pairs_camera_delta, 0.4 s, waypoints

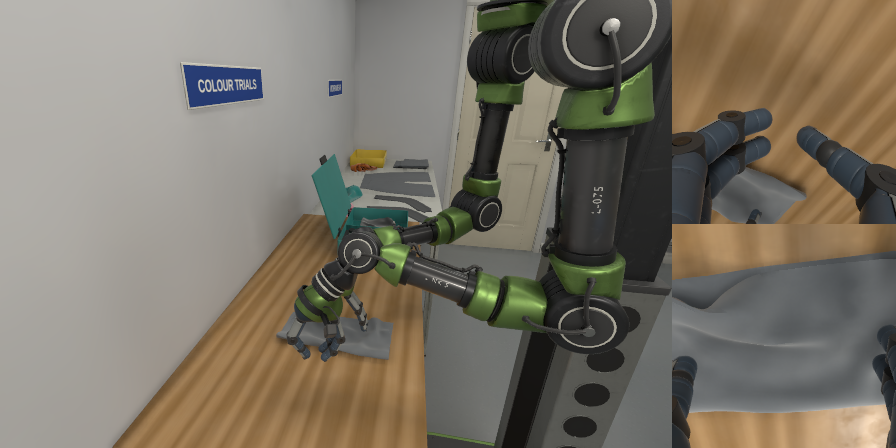R 2 256 931, 0 93 38, 98 7 -19, 126, tips 0 -75 146, 12 75 147, -12 74 147. L -41 254 697, -8 91 41, -97 2 -24, 18, tips 0 18 145, 12 -17 146, -12 -17 147. Base. Camera 1494, 0 -92 -38

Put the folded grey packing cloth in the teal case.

R: position x=+2 y=-8 z=+3 grip=-20 thumb thumb_x=+0 thumb_y=+14 thumb_z=+0 index index_x=+0 index_y=-16 index_z=-1 middle middle_x=+0 middle_y=-15 middle_z=+0 | L: position x=+2 y=+0 z=+17 rotation rx=-0.5 ry=+2.9 rz=+0.4 grip=+36 thumb thumb_x=+0 thumb_y=+18 thumb_z=+0 index index_x=+0 index_y=-18 index_z=+0 middle middle_x=+0 middle_y=-18 middle_z=+0 | base forward=+0 left=+0 turn_left=+0.0
